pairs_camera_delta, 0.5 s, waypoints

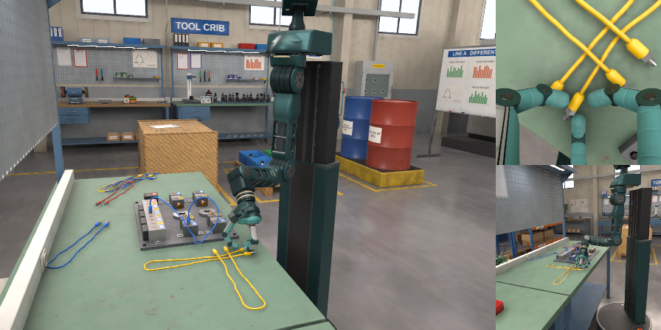R -17 276 1220, -11 99 6, -51 -11 85, 27, tips 0 -21 136, 19 11 136, -19 11 136. Base. Camera 1414, 2 -97 -24

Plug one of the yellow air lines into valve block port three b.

position x=+0 y=+1 z=+0 rotation rx=+0.1 ry=+0.0 rz=+0.0 grip=-10 thumb thumb_x=+0 thumb_y=+5 thumb_z=+0 index index_x=-4 index_y=-2 index_z=+0 middle middle_x=+4 middle_y=-2 middle_z=+0 | base forward=+0 left=+0 turn_left=+0.0
